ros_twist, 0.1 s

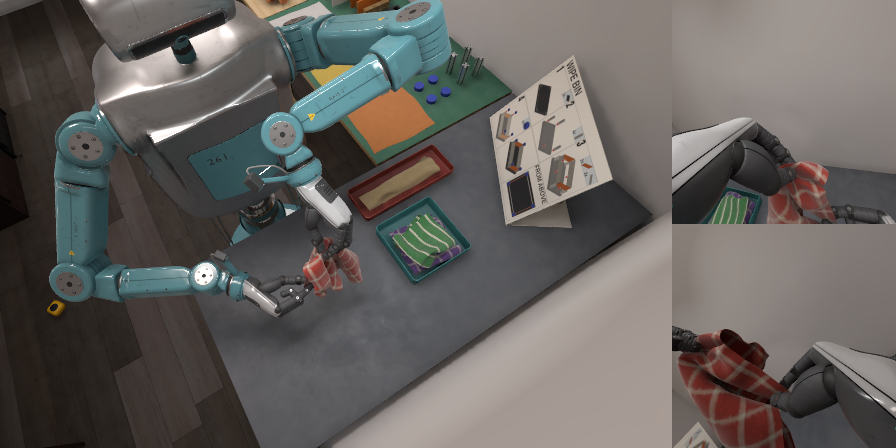R 472 -6 1019, 13 99 -3, 99 -13 0, 0, tips 15 39 124, 16 53 125, 6 45 63. L 475 46 1154, 30 -37 -88, -81 -58 -3, 0, tips 15 -42 122, 21 -54 125, 4 -53 124. Base. Camera 719 -42 1781, -40 19 -90, 52 86 -5

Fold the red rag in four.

right_twist: {linear: {x: 0.003, y: -0.069, z: 0.069}, angular: {x: -0.09, y: 0.00, z: 0.44}}
right_gripper: {position: 0.000}
right_thumb: {thumb_x: 0.000, thumb_y: 0.000, thumb_z: 0.000}
right_index: {index_x: 0.000, index_y: 0.000, index_z: 0.000}
right_middle: {middle_x: 0.000, middle_y: 0.000, middle_z: 0.000}
left_twist: {linear: {x: -0.001, y: 0.006, z: -0.029}, angular: {x: -0.18, y: -0.09, z: -0.35}}
left_gripper: {position: 0.000}
left_thumb: {thumb_x: 0.000, thumb_y: 0.000, thumb_z: 0.000}
left_index: {index_x: 0.000, index_y: 0.000, index_z: 0.000}
left_middle: {middle_x: 0.000, middle_y: 0.000, middle_z: 0.000}
cmd_vel: {linear: {x: 0.000, y: 0.000}, angular: {z: 0.00}}
